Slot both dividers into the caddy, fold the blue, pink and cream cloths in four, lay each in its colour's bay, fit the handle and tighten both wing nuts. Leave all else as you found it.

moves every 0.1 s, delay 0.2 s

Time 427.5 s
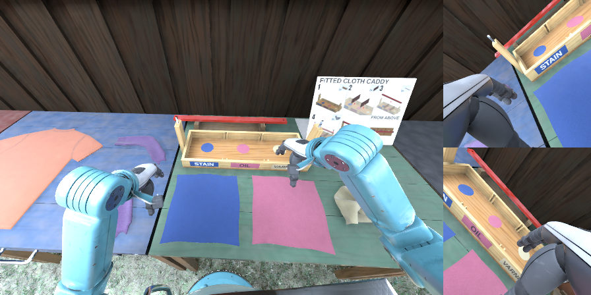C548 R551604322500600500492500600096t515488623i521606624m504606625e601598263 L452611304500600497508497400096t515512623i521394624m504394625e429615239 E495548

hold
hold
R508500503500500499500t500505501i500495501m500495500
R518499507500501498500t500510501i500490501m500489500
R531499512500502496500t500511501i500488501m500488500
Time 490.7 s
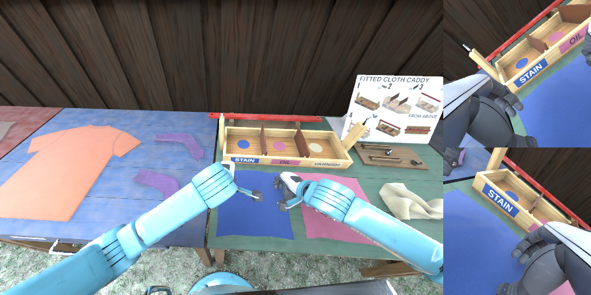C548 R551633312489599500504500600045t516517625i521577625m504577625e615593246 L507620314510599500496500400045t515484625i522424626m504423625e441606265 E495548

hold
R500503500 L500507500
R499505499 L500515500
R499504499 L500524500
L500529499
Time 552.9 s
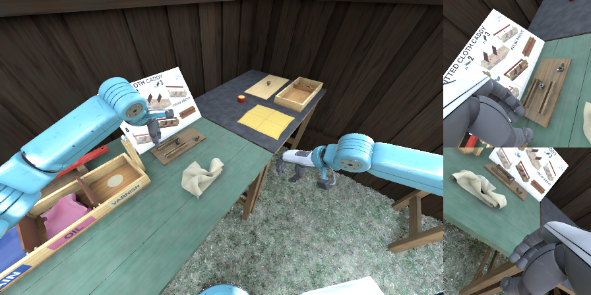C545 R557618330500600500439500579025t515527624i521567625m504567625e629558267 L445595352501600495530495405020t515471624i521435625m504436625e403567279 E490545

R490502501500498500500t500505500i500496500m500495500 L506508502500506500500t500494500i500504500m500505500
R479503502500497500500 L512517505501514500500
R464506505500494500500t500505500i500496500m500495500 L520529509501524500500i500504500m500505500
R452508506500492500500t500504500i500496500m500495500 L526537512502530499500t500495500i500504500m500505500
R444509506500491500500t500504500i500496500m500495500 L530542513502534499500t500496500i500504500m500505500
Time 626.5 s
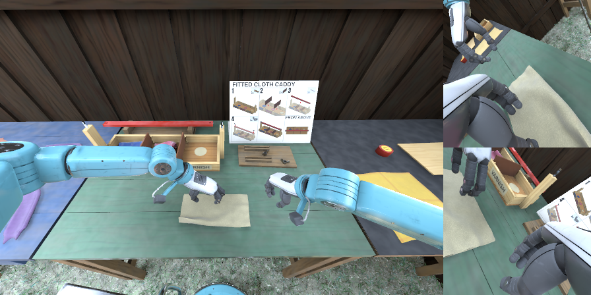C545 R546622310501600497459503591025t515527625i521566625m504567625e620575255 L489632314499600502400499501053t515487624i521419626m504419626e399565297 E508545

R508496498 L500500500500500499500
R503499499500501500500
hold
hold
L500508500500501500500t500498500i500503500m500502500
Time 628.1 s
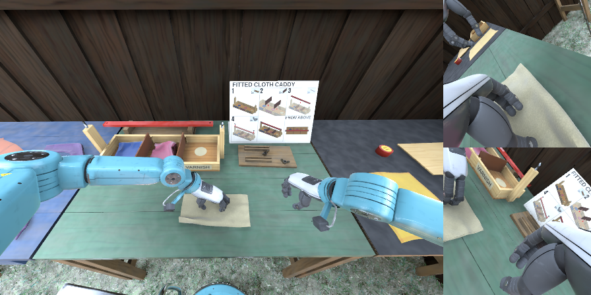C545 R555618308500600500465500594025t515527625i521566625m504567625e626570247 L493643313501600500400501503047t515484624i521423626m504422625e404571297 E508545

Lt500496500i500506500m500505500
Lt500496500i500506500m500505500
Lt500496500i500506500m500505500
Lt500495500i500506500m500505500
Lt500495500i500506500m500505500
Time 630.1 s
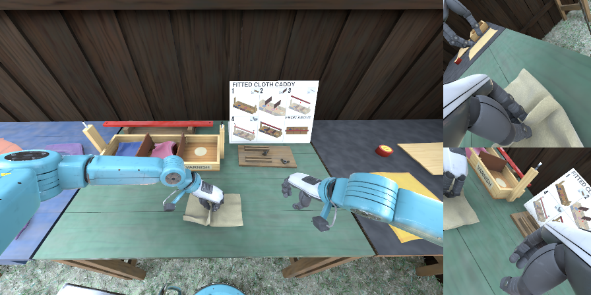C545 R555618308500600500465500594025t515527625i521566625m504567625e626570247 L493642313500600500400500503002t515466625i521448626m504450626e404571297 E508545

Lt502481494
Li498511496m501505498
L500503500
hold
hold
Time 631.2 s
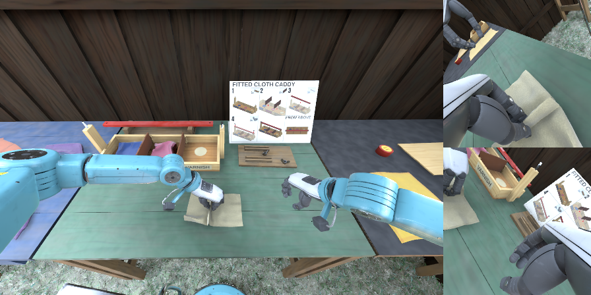C545 R555618308500600500465500594025t515527625i521566625m504567625e626570247 L493641312500600500400500503001t514465625i520450625m505449626e403570297 E508545

L500460500
L500461500
L500463500
L500471500
L500481500
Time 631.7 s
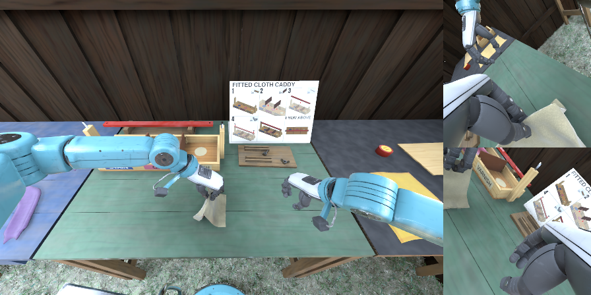C545 R555619308500600500465500594025t515527625i521566625m504567625e626570247 L493620313500600500400500503001t514465625i520450625m505449626e400560299 E508545

L500490500
hold
hold
hold
hold
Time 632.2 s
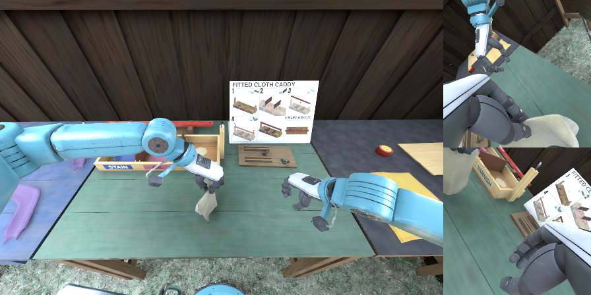C545 R555619308500600500465500594025t515527625i521566625m504567625e626570247 L493611312500600500400500503001t514465625i520450625m505449626e399556299 E508545

hold
hold
hold
hold
hold
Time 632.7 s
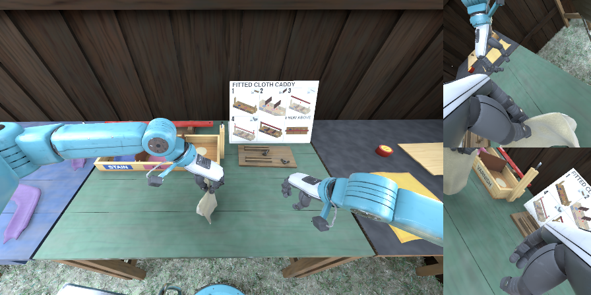C545 R555619308500600500465500594025t515527625i521566625m504567625e626570247 L493611312500600500400500503001t514465625i520450625m505449626e399556299 E508545

hold
hold
hold
hold
hold
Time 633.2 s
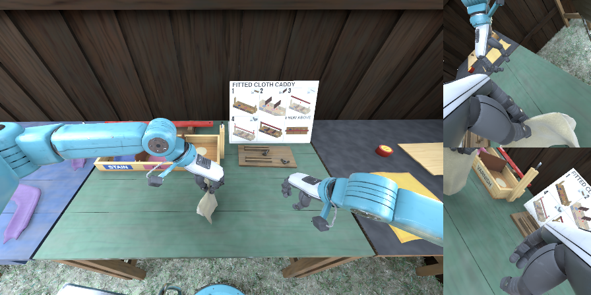C545 R555619308500600500465500594025t515527625i521566625m504567625e626570247 L493611312500600500400500503001t514465625i520450625m505449626e399556299 E508545

hold
hold
hold
hold
hold
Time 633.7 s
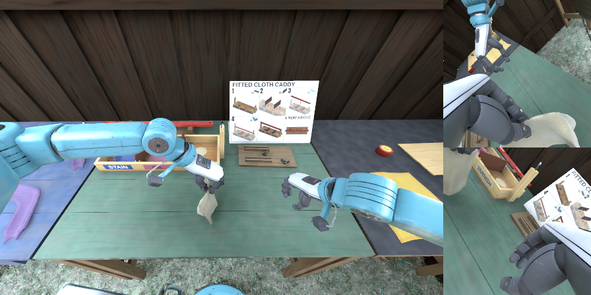C545 R555619308500600500465500594025t515527625i521566625m504567625e626570247 L493611312500600500400500503001t514465625i520450625m505449626e399556299 E508545

hold
hold
hold
hold
hold
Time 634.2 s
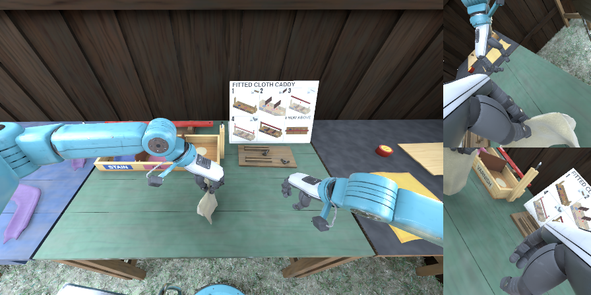C545 R555619308500600500465500594025t515527625i521566625m504567625e626570247 L493611312500600500400500503001t514465625i520450625m505449626e399556299 E508545

hold
hold
hold
hold
hold
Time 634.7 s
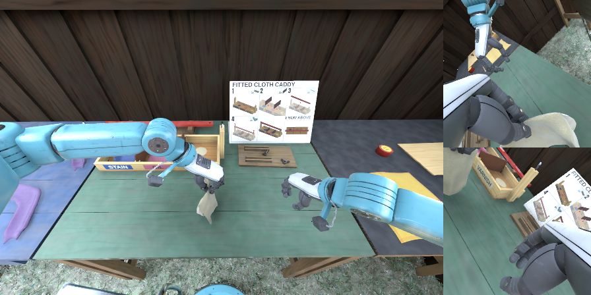C545 R555619308500600500465500594025t515527625i521566625m504567625e626570247 L493611312500600500400500503001t514465625i520450625m505449626e399556299 E508545

L498500503500494500500
L495500507500486500500
L491501511500477500500
L488502515500471500500
L487501517500467500500
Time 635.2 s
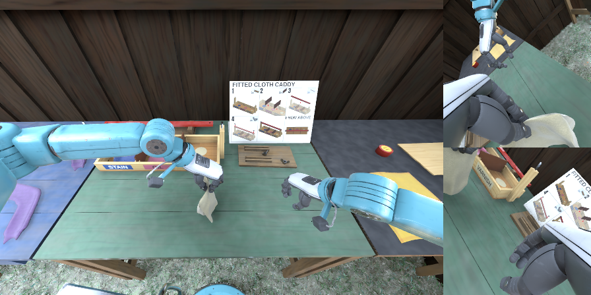C545 R555619308500600500465500594025t515527625i521566625m504567625e626570247 L492611314500600500400500494001t514465625i520450625m505449626e398556298 E508545

L486501517500465500500e493502494
L486501517500465500500
L486501518501465500500
L487501517501465500500
L487501517500465500500
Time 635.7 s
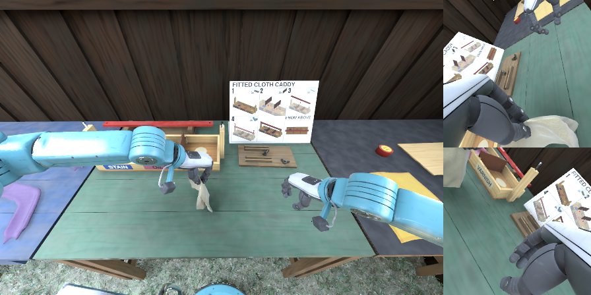C545 R555619308500600500465500594025t515527625i521566625m504567625e626570247 L485612321500600500417500444001t513465625i520450625m505449626e394557295 E508545

L487501517500464500500
L487502519500465500500e514506509
L488506526499469501500
L490510534499474501500m500506497
L494514540498483501500
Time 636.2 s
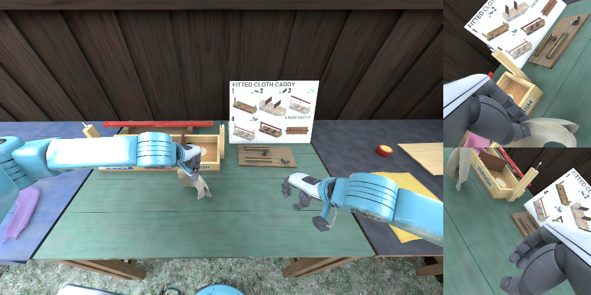C545 R555618308500600500465500594025t515527625i521566625m504567625e626570247 L478612332501600500474500403001t513465625i520451625m505449626e398562296 E508545

L497516542497493500500
L500515543
L500513543499500500500e517499509
L500509542
L500506541500501500500
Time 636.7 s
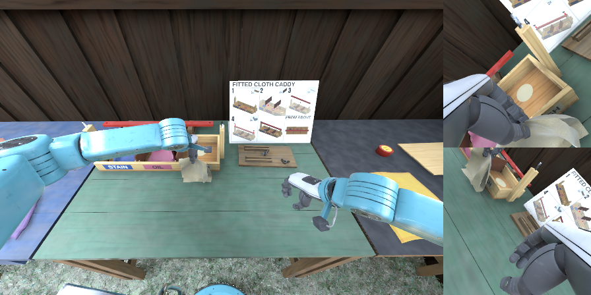C545 R555618308500600500465500594025t515527625i521566625m504567625e626570247 L474618350500600496500496400000t513465625i520451625m504449626e407565301 E508545

L501504542
L501504542
L501506538
L501509533
L501513527
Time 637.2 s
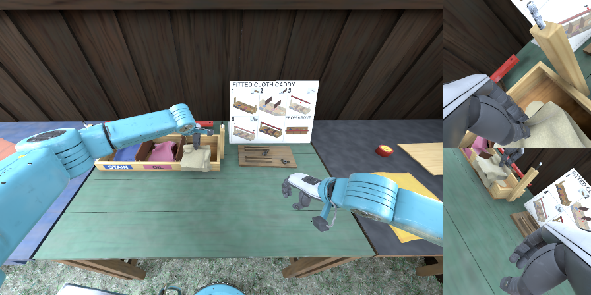C545 R555618308500600500465500594025t515527625i521566625m504567625e626570247 L475623375500600494500494400001t513465625i520451625m504449626e418564306 E508545

L500518522
L500519516
L500517511
L500510505
hold
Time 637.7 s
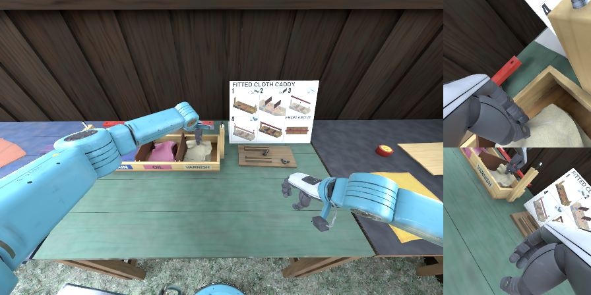C545 R555618308500600500465500594025t515527625i521566625m504567625e626570247 L475630388500600494500494400000t513465625i520451625m504449626e431567308 E508545

L501500500
hold
hold
hold
R501490500501495501500
R502478499503489502500 L500499500t503487496i500504498m500501498
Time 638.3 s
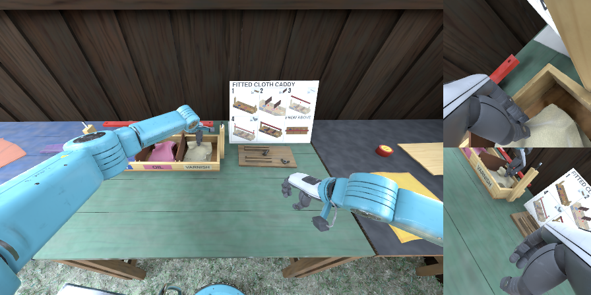C545 R555618308500600500465500594025t515527625i521566625m504567625e626570247 L475633389500600495500495400000t513465625i520451625m504449626e434568308 E508545

R503463498504482503500 L500490500t503497498i501491501m500493499
R504452497504477503500 L500480500t503505499i501487500m500488499e493488503
R505448497505474504500 L499469501t502507500i500484501m500488500e490483504
R505449497505475504500 L499462501t501502501i500496500m500498501e489481504
R504459498504480504500 L494460502501500500500t500503500i500497499m500497500
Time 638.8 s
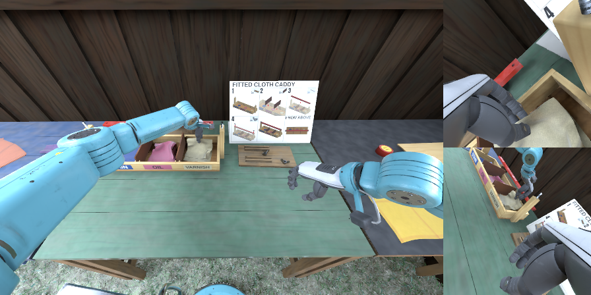C545 R556602307495600505440493580025t515527625i521566625m504567625e631561243 L475627389500600495500495400010t515466624i521441626m504440625e432566309 E508545

R502472499503486503500 L485464504502500500500t500507500i500494499m500493500
R501486499 L467476510503500500500t500514500i500487500m500486500
R500495500500498500500 L452488514505499500500t500517500i500483500m500483500
L444495517507499500500t500513500
L443497517508500500500
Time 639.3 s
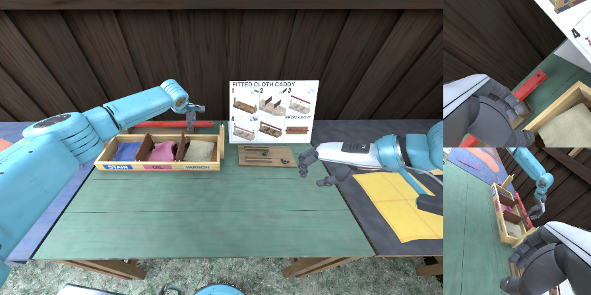C545 R558586306489599509422486561025t515527625i521566625m504567625e633553239 L465610393500600499500499400035t515478625i521428626m504428625e423558310 E508545

L445498517507500500500e476498490
L450498515506500500500
L462498512505500500500
L474499507504499500500
L487500504
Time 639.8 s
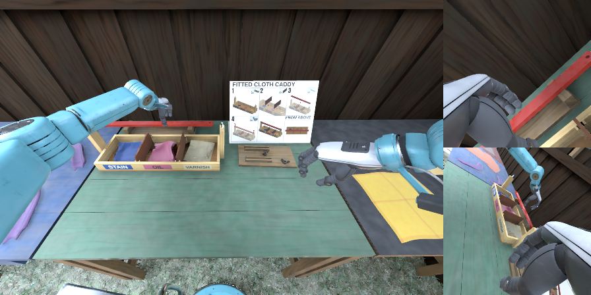C545 R557586307489599509422486561025t515527625i521566625m504567625e633553239 L437609401500599511500511401054t515488625i521419625m504419625e410557305 E508545

hold
hold
hold
L500500499
L499500499
L496500498 B500501497
